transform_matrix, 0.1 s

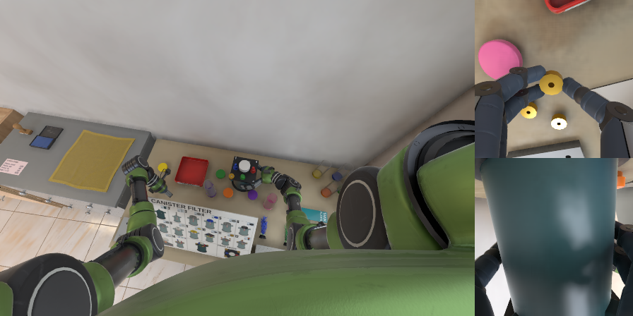R 443 -140 75, 33 92 -21, -94 34 0, 99, tips 0 -56 145, 12 61 146, -12 60 147. L 466 259 44, 6 2 -100, -76 -64 -6, 16, tips 0 16 144, 12 -17 146, -12 -16 146. Base. Head -14 63. Camera 91 -14 985, 44 -11 -89, -25 -97 0
right matrix: -0.076 -0.941 0.330 0.443 -0.199 0.338 0.920 -0.140 -0.977 0.004 -0.213 0.075; gripper: 0.099; thumb: 0.000 -0.056 0.145; index: 0.012 0.061 0.146; middle: -0.012 0.060 0.147
left matrix: 0.642 -0.765 0.058 0.466 -0.767 -0.642 0.022 0.259 0.021 -0.059 -0.998 0.044; gripper: 0.016; thumb: 0.000 0.016 0.144; index: 0.012 -0.017 0.146; middle: -0.012 -0.016 0.146
base: 0.000 0.000 0.000
head: -0.250 1.097

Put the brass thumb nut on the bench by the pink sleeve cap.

right matrix: -0.074 -0.941 0.329 0.440 -0.212 0.337 0.917 -0.139 -0.974 -0.002 -0.225 0.066; gripper: 0.084; thumb: 0.000 -0.014 0.140; index: 0.012 0.023 0.146; middle: -0.012 0.022 0.146
left matrix: 0.639 -0.768 0.044 0.465 -0.769 -0.639 0.027 0.264 0.007 -0.051 -0.999 0.019; gripper: 0.002; thumb: 0.000 0.006 0.141; index: 0.012 -0.006 0.142; middle: -0.012 -0.007 0.143
head: -0.249 1.097
